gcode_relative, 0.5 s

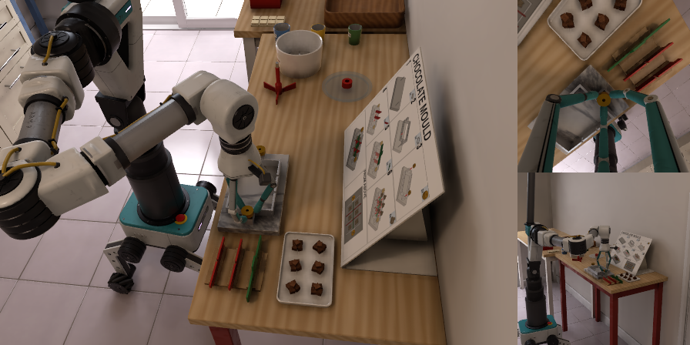R 474 -324 58, 0 0 -100, -91 -41 0, 25, tips 0 -19 199, 17 10 199, -16 9 200. Base. Camera 723 -892 847, -24 63 -74, 96 26 -8

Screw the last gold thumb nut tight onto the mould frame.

G91 G1 X0.2 Y0.6 Z-0.1 A0.1 B0.1 C-51.7 S6.7
M100 (thumb) 0.0 7.4 -2.9
M100 (index) -12.4 -6.7 -4.0
M100 (middle) 11.4 -6.7 -5.0
